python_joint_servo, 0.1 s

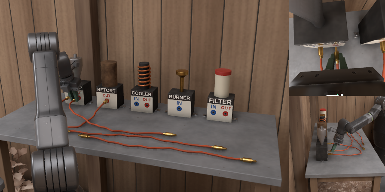R joints -62 57 49 -15 57 41, 510 600 49, 34 17 -92, 45 -89 0, 14. Torso joints 345. Base. Camera -312 -729 589, 66 68 -33, 71 -70 -1
arm.servo_j([-1.077, 0.986, 0.855, -0.267, 0.988, 0.722])
arm.gripper.move(0.014)
torso.move(0.345)
base.move(0.000, 0.000, 0.000)

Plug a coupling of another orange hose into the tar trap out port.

arm.servo_j([-1.068, 1.009, 0.808, -0.257, 1.011, 0.703])
arm.gripper.move(0.000)
